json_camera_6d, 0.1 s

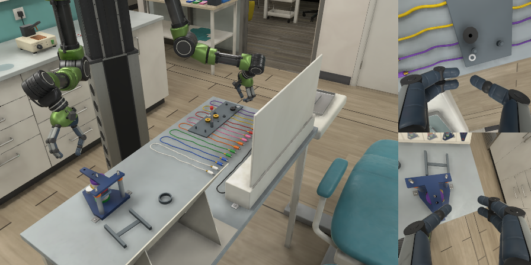R -433 66 1152, 12 99 -1, -70 8 -71, 48, tips 0 -33 145, 12 32 147, -12 32 146. L 231 -171 1793, 1 81 59, -56 -49 67, 17, tips 0 18 130, 12 -17 131, -12 -17 131. Base. Camera 909, -3 -83 -55
{"right": {"position": [-0.433, 0.066, 1.152], "rotation": [0.705, -0.095, -0.703, -0.699, 0.075, -0.711], "gripper": 0.048, "thumb": [0.000, -0.033, 0.145], "index": [0.012, 0.032, 0.147], "middle": [-0.012, 0.032, 0.146]}, "left": {"position": [0.231, -0.171, 1.793], "rotation": [-0.832, 0.332, -0.445, -0.555, -0.488, 0.674], "gripper": 0.017, "thumb": [0.000, 0.018, 0.130], "index": [0.012, -0.017, 0.131], "middle": [-0.012, -0.017, 0.131]}, "base": [0.000, 0.000, 0.000]}

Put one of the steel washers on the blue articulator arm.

{"right": {"position": [-0.441, 0.066, 1.153], "rotation": [0.473, 0.057, -0.879, -0.876, 0.140, -0.462], "gripper": 0.048, "thumb": [0.000, -0.033, 0.145], "index": [0.012, 0.033, 0.146], "middle": [-0.012, 0.031, 0.146]}, "left": {"position": [0.209, -0.165, 1.801], "rotation": [-0.833, 0.330, -0.444, -0.553, -0.490, 0.674], "gripper": 0.018, "thumb": [0.000, 0.018, 0.130], "index": [0.012, -0.017, 0.131], "middle": [-0.012, -0.017, 0.131]}, "base": [0.000, 0.000, 0.000]}
